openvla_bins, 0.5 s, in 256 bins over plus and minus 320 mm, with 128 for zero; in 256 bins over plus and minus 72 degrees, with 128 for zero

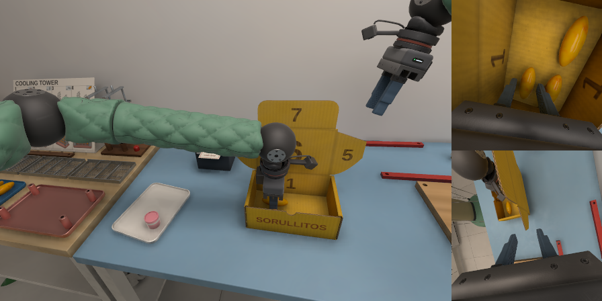R 339 -100 534, -24 84 49, 24 -44 87, 40. L 134 134 657, 13 72 68, -20 69 -70, 41. Camera 1310, -9 -83 -55

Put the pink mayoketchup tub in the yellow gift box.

128 128 128 128 128 128 94 101 101 108 128 128 128 95
